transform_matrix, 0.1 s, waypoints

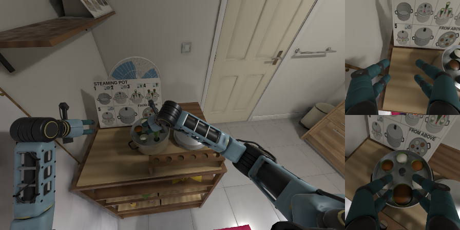R 557 -1 196, 55 27 -79, 44 -90 0, 38, tips 19 -27 131, 19 27 131, -19 28 131, -19 -28 131. L 558 292 234, 67 1 -74, 1 -100 0, 51, tips 18 34 131, 19 -34 131, -19 -34 131, -19 34 131. Base. Camera 135 -14 652, 71 -13 -69, -18 -98 0
right matrix: 0.709 0.439 0.553 0.557 0.346 -0.899 0.269 -0.001 0.615 0.001 -0.789 0.196; gripper: 0.038; thumb: 0.019 -0.027 0.131; index: 0.019 0.027 0.131; middle: -0.019 0.028 0.131; ring: -0.019 -0.028 0.131
left matrix: 0.742 0.007 0.671 0.558 0.004 -1.000 0.007 0.292 0.671 -0.002 -0.742 0.234; gripper: 0.051; thumb: 0.018 0.034 0.131; index: 0.019 -0.034 0.131; middle: -0.019 -0.034 0.131; ring: -0.019 0.034 0.131
base: 0.000 0.000 0.000

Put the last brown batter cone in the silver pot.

right matrix: 0.706 0.445 0.551 0.556 0.350 -0.895 0.275 -0.001 0.615 -0.001 -0.788 0.149; gripper: 0.041; thumb: 0.019 -0.028 0.131; index: 0.019 0.029 0.131; middle: -0.019 0.023 0.130; ring: -0.019 -0.022 0.130
left matrix: 0.742 0.000 0.671 0.558 -0.003 -1.000 0.004 0.293 0.671 -0.005 -0.742 0.234
